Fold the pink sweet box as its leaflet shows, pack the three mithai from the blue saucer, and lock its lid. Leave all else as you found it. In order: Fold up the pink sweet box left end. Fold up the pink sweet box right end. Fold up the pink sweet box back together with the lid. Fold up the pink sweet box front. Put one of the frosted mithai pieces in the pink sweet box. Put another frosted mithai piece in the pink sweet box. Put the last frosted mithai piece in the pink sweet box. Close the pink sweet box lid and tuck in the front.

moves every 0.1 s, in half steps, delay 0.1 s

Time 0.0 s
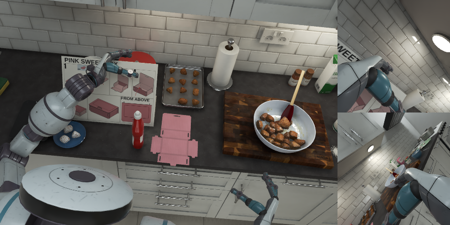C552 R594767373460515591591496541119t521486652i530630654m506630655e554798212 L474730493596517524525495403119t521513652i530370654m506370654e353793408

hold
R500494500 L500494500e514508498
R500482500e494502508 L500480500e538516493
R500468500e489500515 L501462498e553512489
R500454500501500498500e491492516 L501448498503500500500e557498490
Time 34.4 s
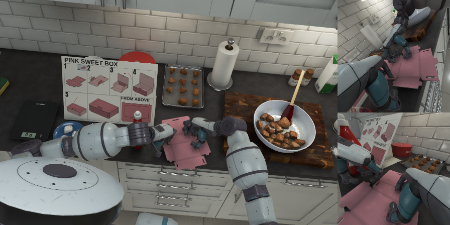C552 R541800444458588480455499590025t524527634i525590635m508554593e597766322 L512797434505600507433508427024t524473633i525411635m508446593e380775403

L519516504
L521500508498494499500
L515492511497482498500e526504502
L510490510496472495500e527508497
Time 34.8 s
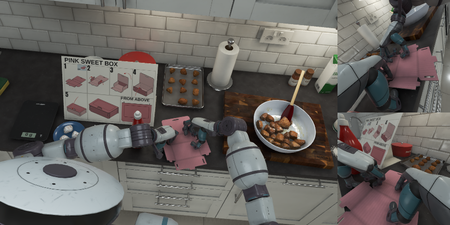C552 R541801444458588480455499589025t524527633i525590635m508554593e597766322 L515801435506600506433508426024t524473633i525411635m508446593e382777402

Rt499499500 L507490508498470496500
L507488508496472495500
L507488508495476494500
Ri499501501 L505490506495480494500t501500500
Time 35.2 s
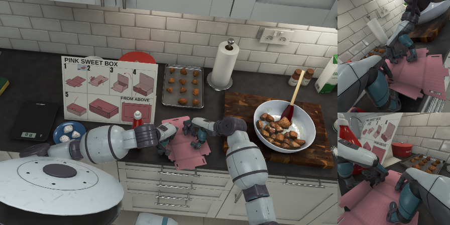C552 R541801444458588480455499589025t524527633i525590635m508554593e597766322 L517798437509600504450508414024t524473633i525411635m508446593e388779401

L505492504494482491500
L504492505494482491500
Rt499500501 L505492506494482491500
L508492506493482490500
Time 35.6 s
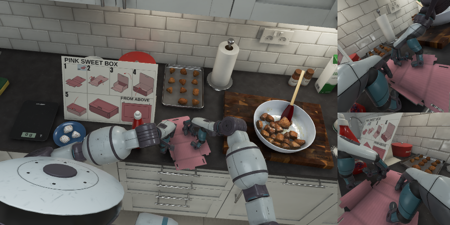C552 R541801444458588480455499590025t524526633i525590635m508554593e597766322 L518796438515599501463507407025t524473633i525411635m508446593e391782398

Rt500500501 L509494504493482490500
Ri499501501 L511496505492480487500
L514496508491474481500
Ri499501502 L517502507493472480500e517526473
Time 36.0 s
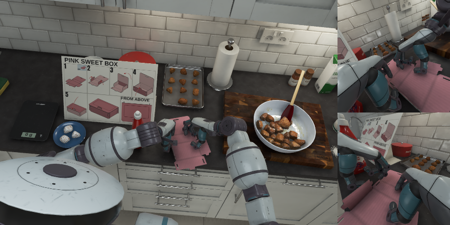C552 R541801444458588480455499589025t524527633i525590635m508554593e597766322 L520794438524597499477504403025t524473633i525411635m508446593e395785395

L521510508494472478500e517526470
L521518508495474476500
L519522504497474478500
Ri499502501 L516524505497478483500
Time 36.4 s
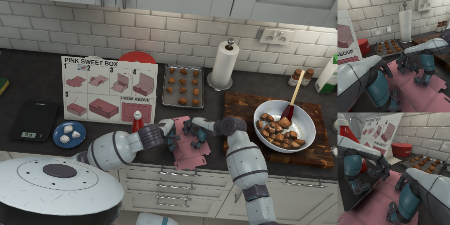C552 R541800444458588480455499589025t524527634i525589635m508554593e597766322 L525796440540592500498501400024t524473633i525411635m508446593e398791388

L516524505
L512522504
L508518503t500501501
L503512502
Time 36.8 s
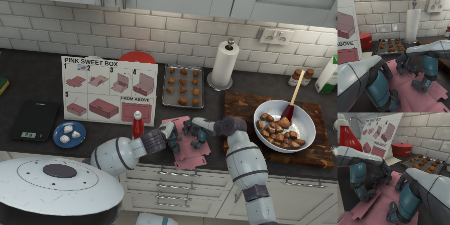C552 R541801444458588480455499589025t524527633i525589635m508554593e597766322 L528800441547588503507499400024t524473633i525411635m508446593e401796383

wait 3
Ri500502500
Lt499501502
hold
hold
Ri499501501
L503510502
Rt499499501 Lt499502502
hold
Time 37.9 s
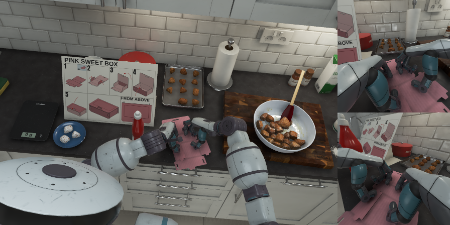C552 R541801444458588480455499589025t524527633i525590635m508554593e597766322 L528800441547588503507499400024t524473633i525411635m508446593e401796383

hold
Rt500498500
hold
hold
Rt500499501
hold
hold
hold
Ri499501501
Rt499500501
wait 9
Ri500500501
Lt500502503
hold
Rt499500500
Rt500500499
hold
hold
Lt499503502
Rt500500501i499501501
hold
hold
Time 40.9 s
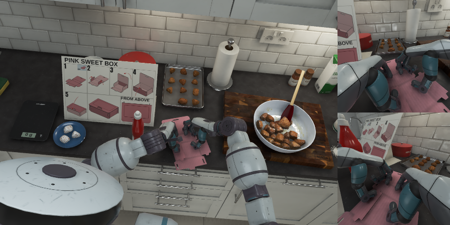C552 R541801444458588480455499590025t524527633i525589635m508554593e597766322 L528800441547588503507499400025t524473634i525411635m508446593e401796383

Lt500502501
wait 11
Lt500502502
L498504499
L494492498
L490482497502504504500e488490516
Ri500502500 L485474497503514512500
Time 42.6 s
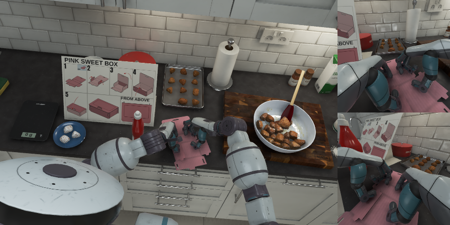C552 R541801444458588480455499589025t524527633i525589635m508554593e597766322 L528800441547588503507499400025t525474634i525411635m508446593e401796383

L481476496503524520500t499500500
L481480496503528522500t500498499
Ri499501501 L482488494505526521500
L488494493501526516500t500499499
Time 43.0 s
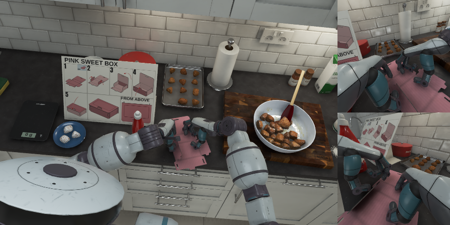C552 R541801444458588480455499589025t525527633i525590635m508554593e597766322 L524795440538593500495502400026t524475635i525411635m508446593e397790391

L492498494498528513500
Rt499499500 L492498494496528512500
L495498496497522508500
L498500499
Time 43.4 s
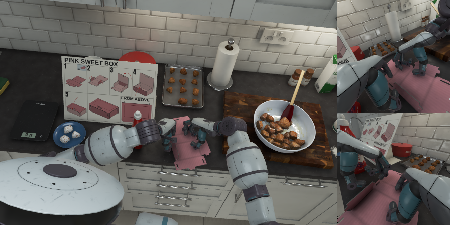C552 R541801444458588480455499589025t524527633i525590635m508554593e597766322 L521794438526597495475501403025t524474634i525411635m508446593e394785396

hold
hold
Rt499500501 L500502500
L507502498
L515502493e512496504
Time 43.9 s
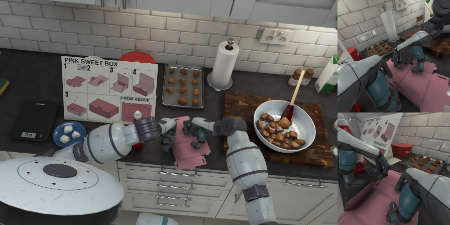C552 R541801444458588480455499590025t524526633i525590635m508554593e597766322 L520793437523597492468499405025t524474634i525411635m508446593e393784397

L521500481502500501500
Ri499501501 L518500466
L509502460
L497502473
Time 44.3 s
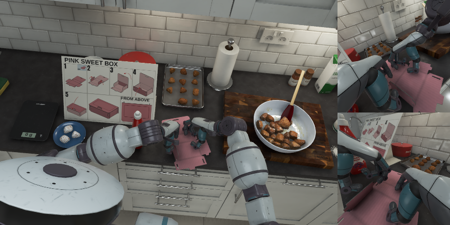C552 R541801444458588480455499589025t524527633i525590635m508554593e597766322 L524793433523597492468500405025t524474634i525411635m508446593e396784396

L489500487
L485502494
L488502496
hold
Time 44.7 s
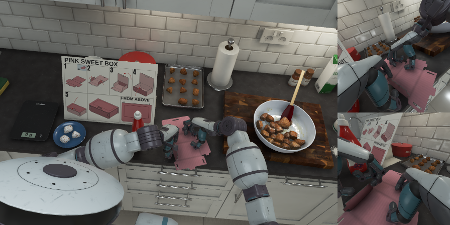C552 R541801444458588480455499590025t524527633i525590635m508554593e597766322 L522793429523597493468500405025t524474634i525411635m508446593e395786395

hold
hold
hold
hold
R504494498498504499500
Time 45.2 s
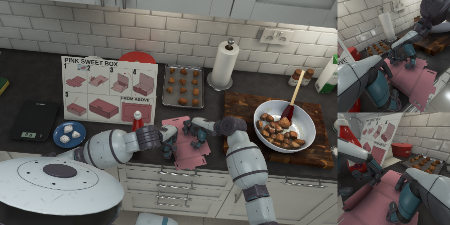C552 R541801444458588480455499590025t524527633i525590635m508554593e597766322 L521793428523597493468500405025t524474634i525411635m508446593e394786395

R510480497500506497500 L502500501
R514470501505496494500 L502486501
R518472503511482488500i500499499 L507474498498498499500
R519478504515474483500t500500499 L525470489496490495500e536496504
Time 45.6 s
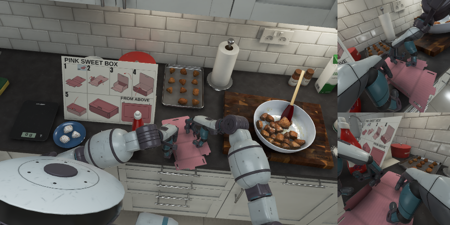C552 R543796444461590481454499589026t523527634i524591636m508554593e599764322 L522791429523597492469500405025t524474634i525411635m508446593e395786395

R519484504515472483500 L544474480494480491500e558506495
R517490500509472487500t501500500 L554484477493476490500e567514482
R514496498504474488500 L555498478494474488500e564520473
R511496498503474490500 L553504479494472488500e562520469
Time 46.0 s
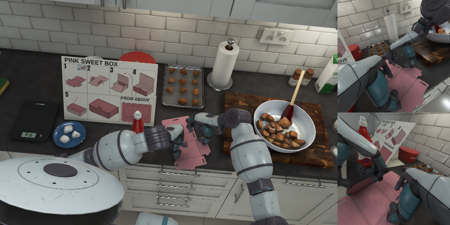C552 R548793444475595484437497577025t524527633i525590635m508554593e600761325 L531786425531595492482497402025t524474634i525411635m508446593e405787394

R510498497503474490500 L550512479494474488500e556522467
R504498498502484494500 L541534485494480491500e536524464
L528560488496486492500e513528462
L515560493498492496500e497524470
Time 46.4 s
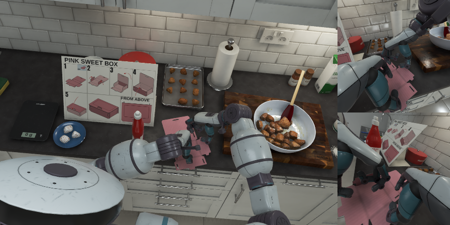C552 R549793444483597483426499567025t524526634i525590635m508554593e599759329 L542792421539592493499493400025t524474634i525411635m508446593e417791387

L504548498e489516482
L500532500e488508489
L498524499e490508493
L498514499
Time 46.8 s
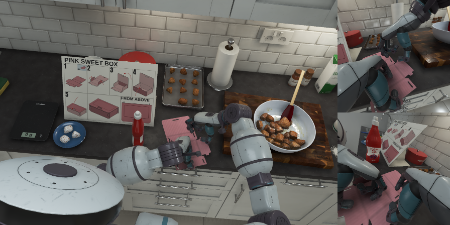C552 R549793444483597482426499568025t524526634i525590635m508554593e599759329 L543801421540591494501492400025t524474634i525411635m508446593e416795382

L498514499
hold
Li499499502
hold
R502500501 Li499498502
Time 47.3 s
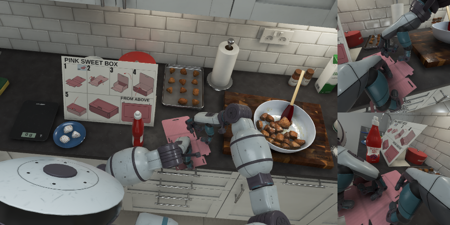C552 R549793444483597482426500568025t524526634i525590635m508554593e599759329 L543801421541591495501494400025t524474634i525411634m508446593e415795382

Li499498503
hold
R502500501
R503500502 Li498497503
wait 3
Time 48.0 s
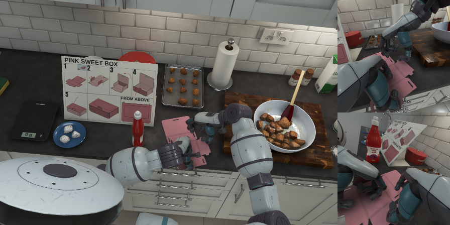C552 R550793444483597482426499568025t524526634i525590635m508554593e599759329 L543801421541591495501494400025t524474634i525411634m508446593e415795382

R509500501508492496500 L500514500i498496503
R519500504516484495500
R524500505521480495500
R521500505520480497500
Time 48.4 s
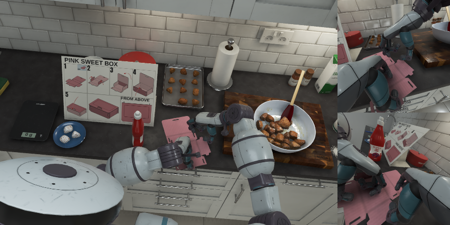C552 R552793444487599489421496562025t524526634i525590635m508554593e600759329 L543801421541591495501494400024t524474634i525411634m508446593e415795382

R521500505518482496500 Li498495504
R521502505518482496500
R519514501512478497500
R514526498507474498500e496498512
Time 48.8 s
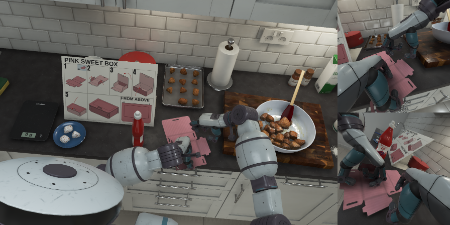C552 R557793446490600502413491549025t524526634i525590635m508554593e600759327 L543801421541591495501494400024t524474634i525411635m508446593e415795382

R510530500504472498500 Li498494503
R510528500502474497500
R504524501501484498500
R500516500
